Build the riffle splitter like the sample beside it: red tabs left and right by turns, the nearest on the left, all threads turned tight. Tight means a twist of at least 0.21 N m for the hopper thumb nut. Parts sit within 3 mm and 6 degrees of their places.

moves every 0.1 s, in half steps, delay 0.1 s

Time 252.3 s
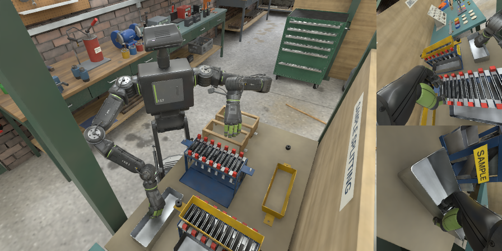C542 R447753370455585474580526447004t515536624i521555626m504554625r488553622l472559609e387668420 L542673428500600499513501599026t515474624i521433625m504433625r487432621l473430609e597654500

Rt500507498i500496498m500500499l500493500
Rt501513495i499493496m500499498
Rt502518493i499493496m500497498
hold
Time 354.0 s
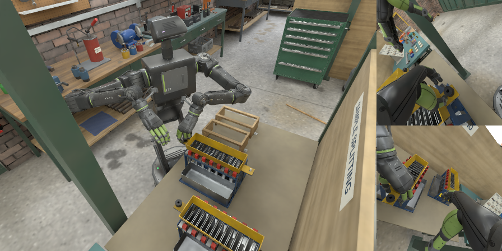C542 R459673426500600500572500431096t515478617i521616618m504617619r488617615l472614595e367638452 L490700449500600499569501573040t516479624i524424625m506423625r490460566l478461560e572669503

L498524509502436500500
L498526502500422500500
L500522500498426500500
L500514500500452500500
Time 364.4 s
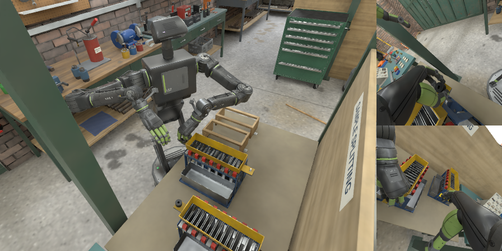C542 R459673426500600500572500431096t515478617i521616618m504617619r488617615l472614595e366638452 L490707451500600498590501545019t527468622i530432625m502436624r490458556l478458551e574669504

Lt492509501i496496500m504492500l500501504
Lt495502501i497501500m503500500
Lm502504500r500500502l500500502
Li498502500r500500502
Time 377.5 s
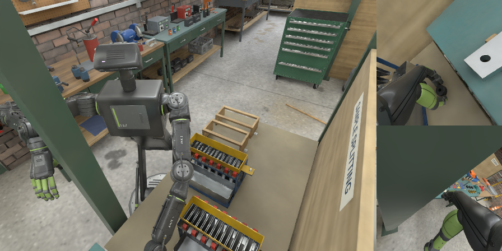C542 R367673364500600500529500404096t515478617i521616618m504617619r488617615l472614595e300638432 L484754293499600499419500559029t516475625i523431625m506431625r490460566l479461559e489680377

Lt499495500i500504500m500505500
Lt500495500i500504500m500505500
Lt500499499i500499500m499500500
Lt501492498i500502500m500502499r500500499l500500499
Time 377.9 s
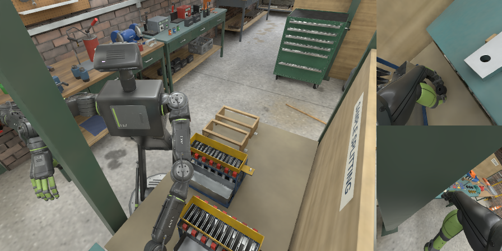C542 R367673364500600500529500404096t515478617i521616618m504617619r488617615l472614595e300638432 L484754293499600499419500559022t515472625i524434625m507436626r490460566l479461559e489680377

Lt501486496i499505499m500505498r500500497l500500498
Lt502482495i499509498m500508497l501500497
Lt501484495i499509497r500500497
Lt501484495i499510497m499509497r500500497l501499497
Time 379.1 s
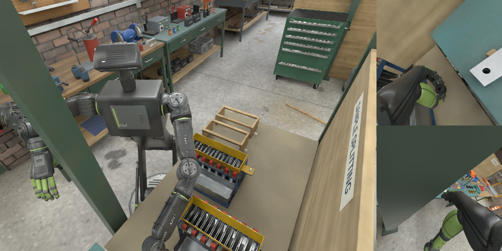C542 R367673364500600500529500404096t515478617i521616618m504617619r488617615l472614595e300638432 L484742293499600499419500558019t515469624i524435625m505436625r490459558l479460552e496677376

L500382502
L503378504
L505378507r500499499l500499499
L516382517502504502500
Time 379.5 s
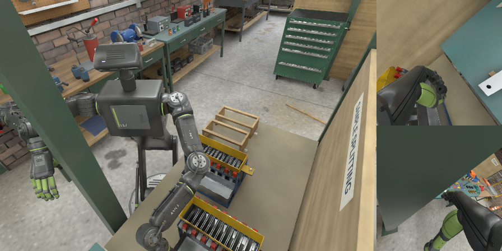C542 R367673364500600500529500404096t515478617i521616618m504617619r488617615l472614595e300638432 L484717293499600499419500559019t515469624i524435625m505436625r490458557l478459551e505667374

L528390531502508502500e557456512
L550410552500512500500e582464525
L568436571500518500500e602478544
L579462583500520500500e612490564
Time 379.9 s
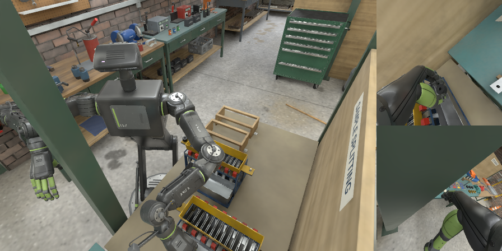C542 R367673364500600500529500404096t515478617i521616618m504617619r488617615l472614595e300638432 L492695302499600499423500564019t515469624i524435625m505436625r490458556l478458551e518658377

L584482588502522500500
L584492590502522502500
L582496590500522502500
L580496591502522500500
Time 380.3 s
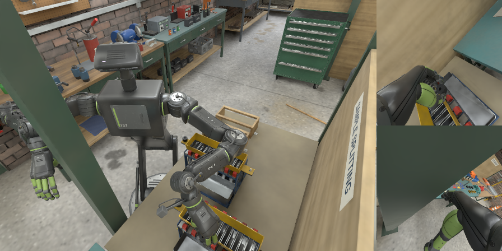C542 R368673364500600500529500404096t515478617i521616618m504617619r488617615l472614595e300638432 L510691321499600499435501576019t515469624i524435625m505436625r490458556l478458551e542656394

L579496593502522500500
L577496593500522502500
L577496595500522500500
L575494596502520500500
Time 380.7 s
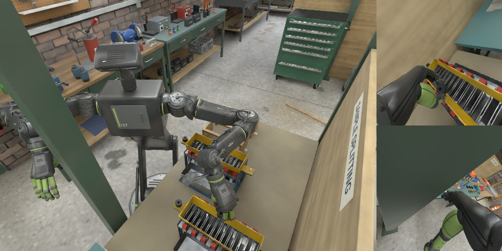C542 R368673364500600500529500404096t515478617i521616618m504617619r488617615l472614595e300638432 L527690341500600499449501586019t515469624i524435625m505436625r490458556l478458551e559652421

L574496598502518500500
L572498598500518500500e505448646
L570498599500518502500e488450643
L570496599500518502500e474458633
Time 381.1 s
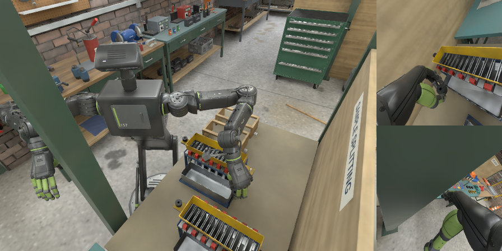C542 R368673364500600500529500404096t515478617i521616618m504617619r488617615l472614595e300638432 L543690362500600499462501593019t515469624i524435625m505436625r490458556l478458551e564641452

L570496599500520500500e463462627
L570498599500520500500e455468616
L570498599500518500500e452482599
L564500590500516500500e455496584
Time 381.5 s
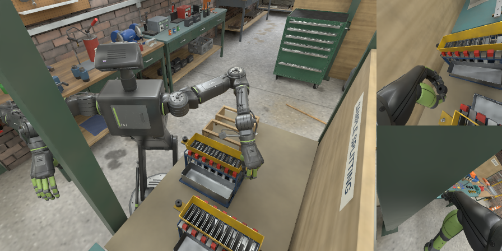C542 R368673364500600500529500404096t515478617i521616618m504617619r488617615l472614595e300638432 L558690384500600499476501597019t515469624i524435625m505436625r490458556l478458551e556632480

L556502579500516498500e463510562
L537512554502512498500e477512539
L515528524502506500500i497510497m501508496r499499499e494512511
L503530504
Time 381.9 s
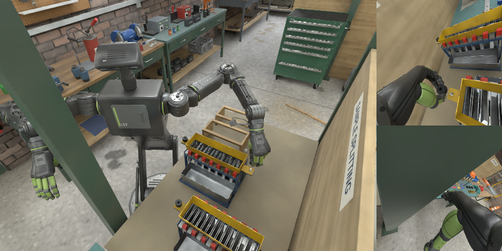C542 R368673364500600500529500404096t515478617i521616618m504617619r488617615l472614595e300638432 L568693399500600499485501599019t515469624i524435625m505436625r490458556l478458551e548633495

L500518498
L500508498
hold
hold
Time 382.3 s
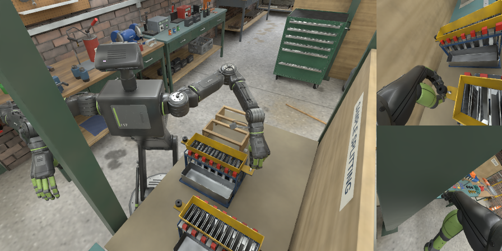C542 R368673364500600500529500404096t515478617i521616618m504617619r488617615l472614595e300638432 L569697399500600499486501599019t515470624i523435625m506436625r489457556l478458551e549635495

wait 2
L498498498
L495498497t500485496m500508497
L495498497
hold
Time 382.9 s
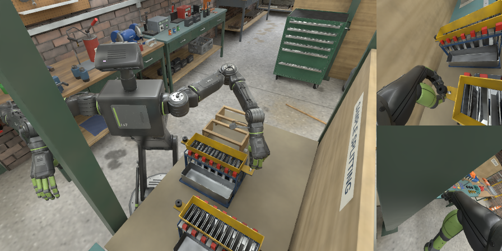C542 R368673364500600500529500404096t515478617i521616618m504617619r488617615l472614595e300638432 L568697398500600499486501599019t515470624i523435625m506436625r489457556l478458551e549634494

hold
hold
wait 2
L500506500
L500516500t502484495
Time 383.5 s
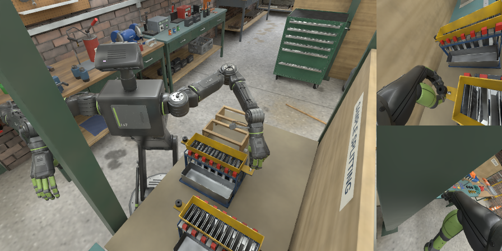C542 R368673364500600500529500404096t515478617i521616618m504617619r488617615l472614595e300638432 L568697398500600499486501599019t514470624i523435625m506436625r489457556l478458551e549634494

L500518500
L500514500
L500510500500500498500
L500508500
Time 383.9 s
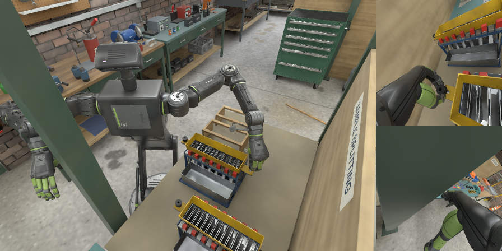C542 R368673364500600500529500404096t515478617i521616618m504617619r488617615l472614595e300638432 L569701398500600499486501599019t514470624i523435625m506436625r489457556l478458551e549635494

L498506500
L498506500
L498510500
L498512500
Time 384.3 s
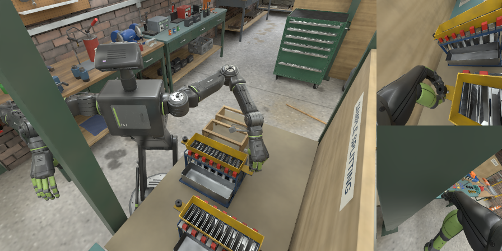C542 R368673364500600500529500404096t515478617i521616618m504617619r488617615l472614595e300638432 L569702398501600499486501599019t514470624i523436625m506436625r489457556l478458551e550635493

hold
hold
L498506500502500502500
L498502502
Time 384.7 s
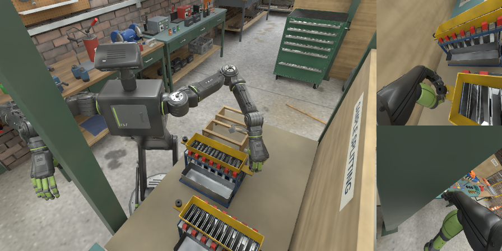C542 R368673364500600500529500404096t515478617i521616618m504617619r488617615l472614595e300638432 L569702398501600498485502599019t514470624i523436625m506436625r489457556l478458551e550635493

L498502502502502502500
L498500502502502502500
hold
hold
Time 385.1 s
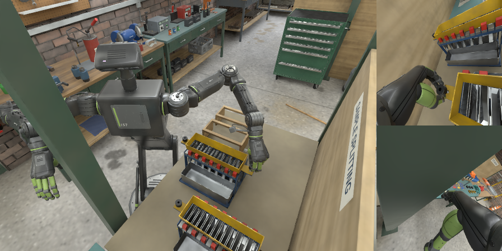C542 R368673364500600500529500404096t515478617i521616618m504617619r488617615l472614595e300638432 L569701398500600500486500599019t514470624i523436625m506436625r489457556l478458551e550635493

hold
hold
hold
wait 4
L500500500
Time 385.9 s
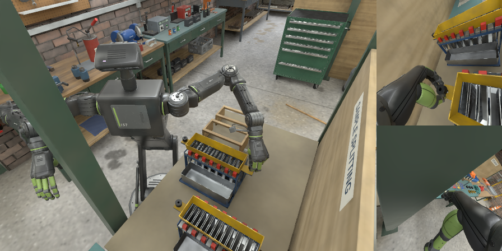C542 R368673364500600500529500404096t515478617i521616618m504617619r488617615l472614595e300638432 L569702398500600500486500599019t514470624i523436625m506436625r489457556l478458551e550635493

hold
hold
L498502500
L498504500500498498500
L498506500
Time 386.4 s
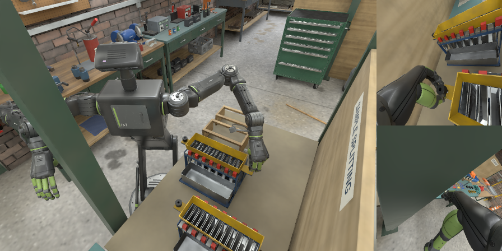C542 R368673364500600500529500404096t515478617i521616618m504617619r488617615l472614595e300638432 L568702398500600500486500599019t514470624i523436625m506437625r489457556l478458551e550635493

L500504500
hold
hold
Lt501486497i499508498m501506498
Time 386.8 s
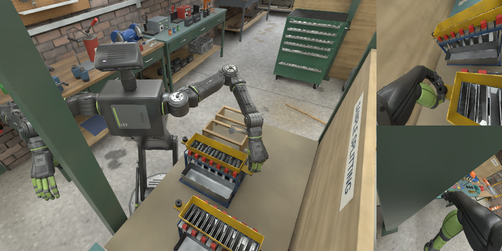C542 R368673364500600500529500404096t515478617i521616618m504617619r488617615l472614595e300638432 L568703398500600500485500599019t515470624i523436625m506437625r489457556l478458551e550635493

Lt501489497i499506498m501505498
L500500500500502500500
L500502500500510500500m500505498
L500504500500518500500
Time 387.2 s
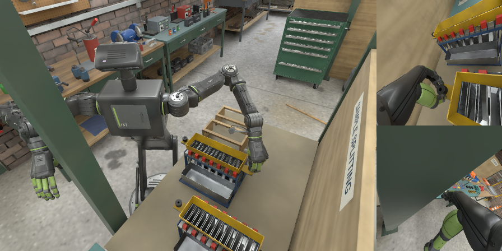C542 R368673364500600500529500404096t515478617i521616618m504617619r488617615l472614595e300638432 L568703399500600500486500599020t515471624i524435625m507436625r489457556l478458551e550635493

L500504500500530500500t500488497i498508498
L500504500500544500500t499486496m500505498
L500504500500548500500t499484496i498509498m500506498
L498504500500546500500t499484495
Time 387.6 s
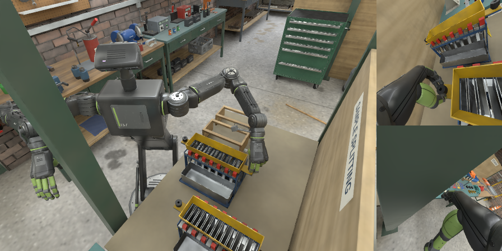C542 R368673364500600500529500404096t515478617i521616618m504617619r488617615l472614595e300638432 L568704398501600499508501600020t516471624i523435625m506437625r489457556l478458551e551640492

L498504500502538500500
L500504500502526500500m500507497
L500504500502514500500
hold
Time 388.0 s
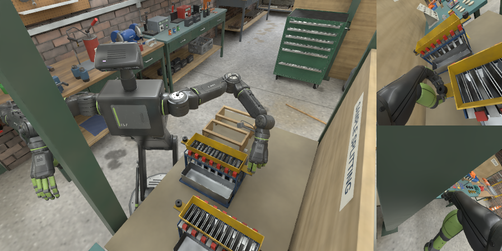C542 R368673364500600500529500404096t515478617i521616618m504617619r488617615l472614595e300638432 L568704398501600499535500594019t515470624i523435625m506436625r489457556l478458551e553645489

hold
L498506500t500488497i499507498m500505498
Lt500496499i500502499m500502499
L498508500t500501500i500499500m500499500
Lt500503500i500496500m500496500
Lt500505500i499495501m500494501
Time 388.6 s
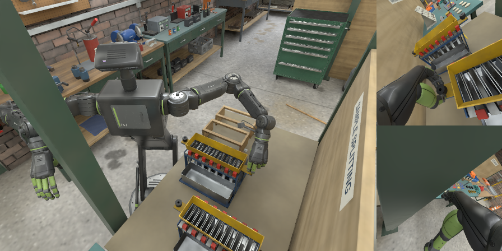C542 R368673364500600500529500404096t515478617i521616618m504617619r488617615l472614595e300638432 L568704398501600499537500593021t515471624i524435625m506436624r489457556l478458551e554645489

Lt500512500i500488500m500487501r500502504l501502503
Lt500510500i500491500m500490501r500501504l500501503
Lt500506500i501495500r500502507l501502506
Lm500499500l500501503
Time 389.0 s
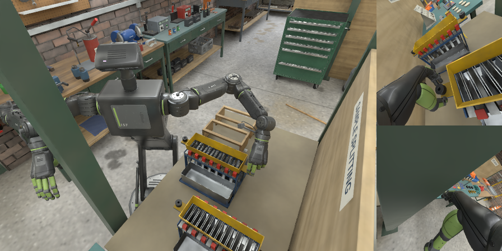C542 R368673364500600500529500404096t515478617i521616618m504617619r488617615l472614595e300638432 L568705398501600500537500593041t515481624i523424625m506425625r490459558l478459553e554645488

Lr500500504l501502504
L498496498r500500502l501501503
Lr500500502
Lr500500502
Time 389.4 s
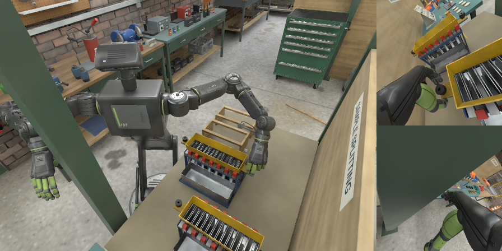C542 R368673364500600500529500404096t515478617i521616618m504617619r488617615l472614595e300638432 L568705398501600500537500593044t515483624i524424626m506424625r490459564l478461558e554645488

L498498500r500500502l500500501
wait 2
L494496491498500502500
L488494480
L488494480
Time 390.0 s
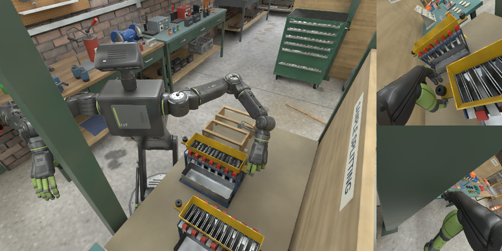C542 R368673364500600500529500404096t515478617i521616618m504617619r488617615l472614595e300638432 L568705398500600499537500593044t515483624i524424626m506424625r490459566l478461559e554645488

L493496485
L500498488
L506498487t500495500
L505498483t499493499
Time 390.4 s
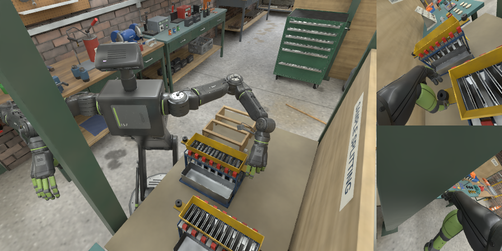C542 R368673364500600500529500404096t515478617i521616618m504617619r488617615l472614595e300638432 L567704395500600499537501593049t516488625i524424626m506424625r490459566l478461559e555645486

L502498479t498491499
L498498480t498489499
L494498479t498485499
L488498480t500483499
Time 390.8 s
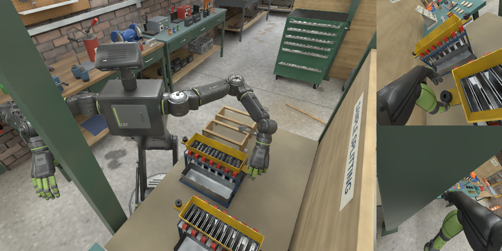C542 R368673364500600500529500404096t515478617i521616618m504617619r488617615l472614595e300638432 L568704392500600500537500593053t514492624i524424626m506424625r490459566l478461559e556645483

L481496483t503481499
L476496490t507482499
L473496497t511483499
L474498505t514490500
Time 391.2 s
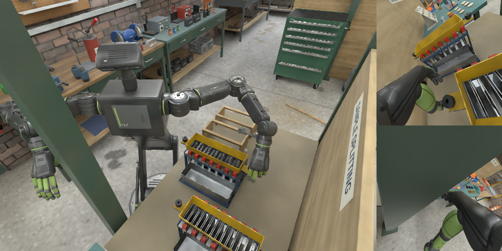C542 R368673364500600500529500404096t515478617i521616618m504617619r488617615l472614595e300638432 L567704389500600499537501593041t505480623i524424626m506424625r490459566l478461559e557644482

L480500514t513498500
L489500518t509504501e493504516
L497500517t504507501e493508516
L503500514t501509502
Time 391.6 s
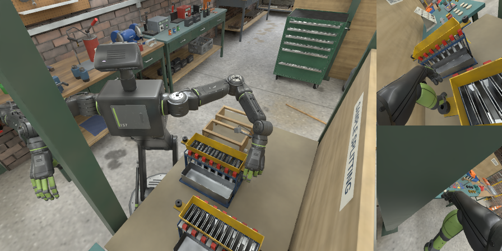C542 R367673364500600500528500404096t515478617i521616618m504617619r488617615l472614595e300638432 L562704391500600499537501593031t520470623i524424626m506424625r490459566l478461559e556644484

L505500513t498510502
L508500513t495512502
L514500512t493512501
L518500507t492511500
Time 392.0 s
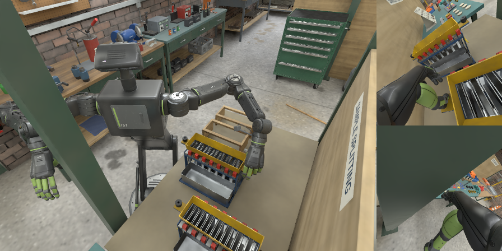C542 R368673364500600500529500404096t515478617i521616618m504617619r488617615l472614595e300638432 L563704393500600499537501593037t523476624i524424626m506424625r490459566l478461559e555645486

L518498501t491509500
L519498492t490505500
L514498487t490501500
L509498484t492497499
